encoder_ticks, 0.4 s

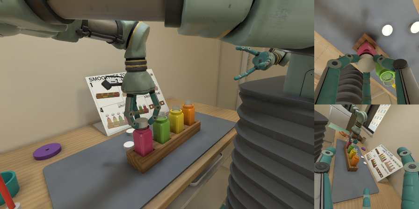R joints -50 114 18 109 10 65 119, 424 -222 289, 15 99 -8, 99 -15 2, 142, tips 0 -82 147, 71 41 147, -71 41 147. L joints 104 67 -106 129 -119 101 34, 367 315 159, 0 0 -100, 100 8 0, 37, tips 0 25 147, 23 -13 147, -23 -14 147. Torso joints 369. Base. Camera -33 446 346, 86 -40 -31, -44 -90 -5
1484,3344,2254,3293,2165,2786,3405,142,0,-82,147,71,41,147,-71,41,147,3231,2815,837,3520,689,3197,2440,37,0,25,147,23,-13,147,-23,-14,147,369,0,0,2048

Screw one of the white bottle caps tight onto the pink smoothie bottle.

1484,3344,2254,3293,2164,2786,3405,142,0,-82,147,71,41,147,-71,41,147,3230,2815,835,3519,689,3195,2428,19,0,7,138,-1,0,133,1,1,133,369,0,0,2048
